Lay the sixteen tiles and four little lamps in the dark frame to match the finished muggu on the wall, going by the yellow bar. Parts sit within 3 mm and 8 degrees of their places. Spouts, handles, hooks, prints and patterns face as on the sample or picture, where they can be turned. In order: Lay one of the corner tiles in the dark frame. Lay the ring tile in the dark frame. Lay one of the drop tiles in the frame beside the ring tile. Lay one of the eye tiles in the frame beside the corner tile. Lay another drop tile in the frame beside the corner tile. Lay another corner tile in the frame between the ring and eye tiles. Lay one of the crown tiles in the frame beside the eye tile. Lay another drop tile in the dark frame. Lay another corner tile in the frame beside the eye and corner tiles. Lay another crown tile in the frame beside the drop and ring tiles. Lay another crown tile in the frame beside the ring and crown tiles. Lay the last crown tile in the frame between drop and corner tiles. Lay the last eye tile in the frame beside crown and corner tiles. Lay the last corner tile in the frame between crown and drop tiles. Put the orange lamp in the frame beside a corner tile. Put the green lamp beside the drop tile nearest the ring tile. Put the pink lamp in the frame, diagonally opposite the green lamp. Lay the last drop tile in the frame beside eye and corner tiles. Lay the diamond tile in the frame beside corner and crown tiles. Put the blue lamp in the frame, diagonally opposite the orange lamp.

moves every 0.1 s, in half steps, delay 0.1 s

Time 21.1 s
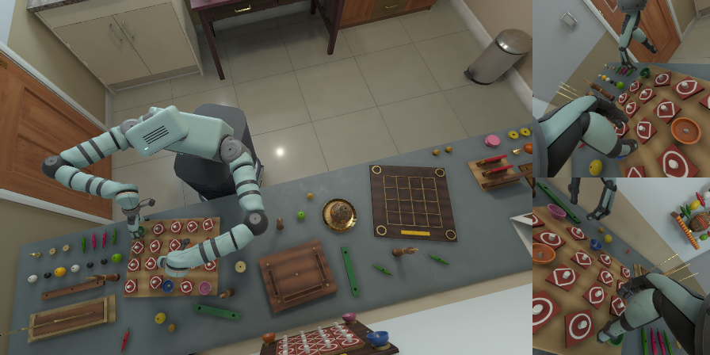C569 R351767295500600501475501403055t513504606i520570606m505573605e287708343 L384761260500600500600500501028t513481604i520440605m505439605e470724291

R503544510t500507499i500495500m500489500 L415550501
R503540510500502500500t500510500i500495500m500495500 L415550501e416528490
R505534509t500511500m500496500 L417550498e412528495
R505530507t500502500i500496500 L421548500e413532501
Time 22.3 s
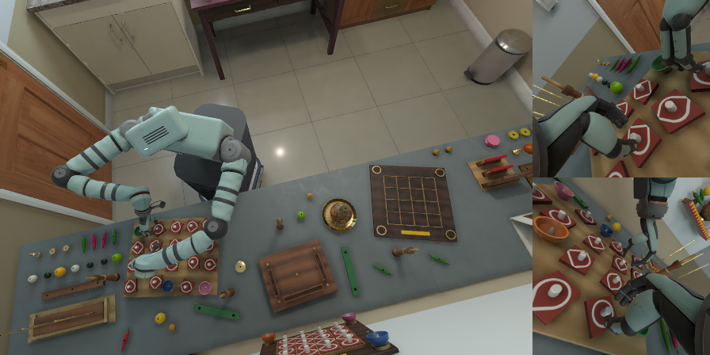C569 R352782298500600500473500404029t513518604i520560605m505560605e289717339 L349783259500600500600500499028t513481604i520440605m505439605e437735290

hold
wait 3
L503494504
hold
L503494504
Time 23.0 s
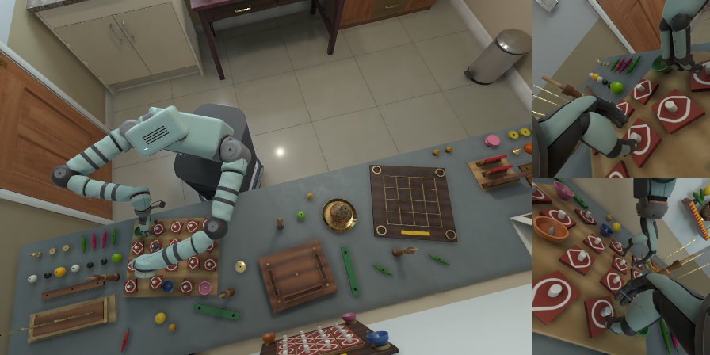C569 R352782298500600500473500404029t513519604i520560605m505560605e289717339 L349782259500600500600500499028t513481604i520440605m505439605e437735290

hold
hold
R504510501t500502500m500499500 L506510501t500498500i500501500m500502500
R506524499t500505500i500496500m500495500 L508524499t500495500i500504500m500505500
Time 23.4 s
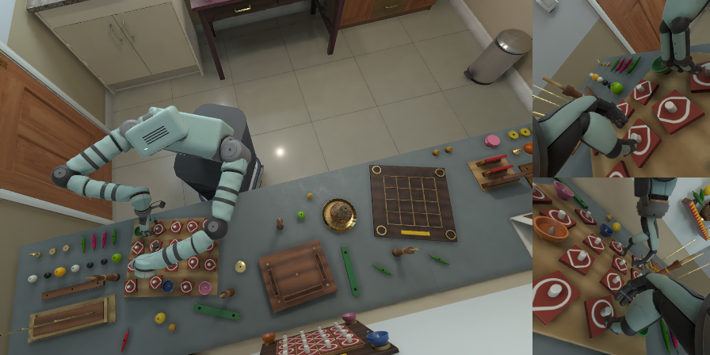C569 R352783298500600500473500404029t513519604i520560605m505560605e289718338 L349782259500600500600500499028t513481604i520440605m505439605e438736290

R506524499 L506526499m500505500
R504518501t500504500m500495500 L504518499t500496500i500504500m500506500
Rt500504500i500496500m500495500 L502508502t500496500i500504500m500506500
R500500502t500504500m500495500 Li500504500m500506500
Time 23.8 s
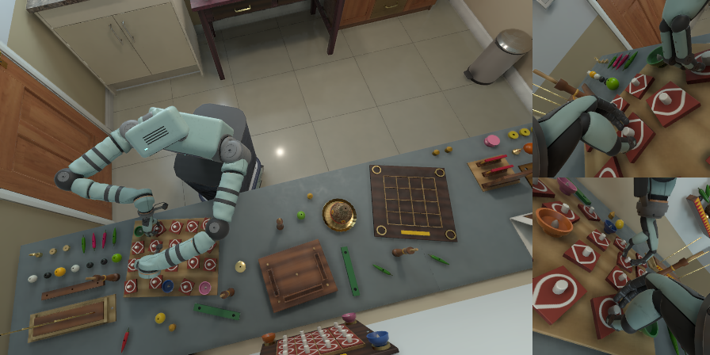C569 R353788297500600500473500404019t513523604i520556605m505555605e289721337 L350788258500600500600500499018t513476604i520445605m505446606e438739291

Ri500496500m500495500 Lt500497500i500505500m500506500
Rt499504500i500496500m500495500 Lt500496500i500505500m500506500
Rt499504500i500496500m500495500 Lt500496500i500505500m500506500
R502494502t500504500i500496500m500495500 L503492504t500496500i500505500m500506499
